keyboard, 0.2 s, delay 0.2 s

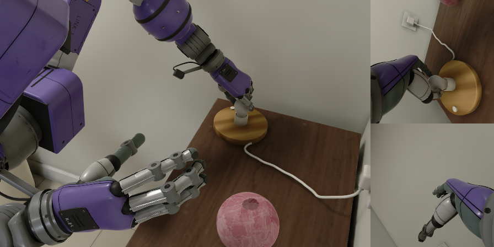R -27 328 345, 72 -16 68, 59 -39 -71, 96, tips 15 -12 123, 21 106 124, 4 106 125, -13 107 122. L 158 642 865, 39 85 35, -68 0 74, 19, tips 24 -26 122, 17 -77 126, 7 -45 63, -10 -43 56. Camera 730, 0 64 77, 100 -1 0

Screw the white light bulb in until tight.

L> a1 r4 s1 q4 x14 thumb 2 7 3 index -1 -9 5
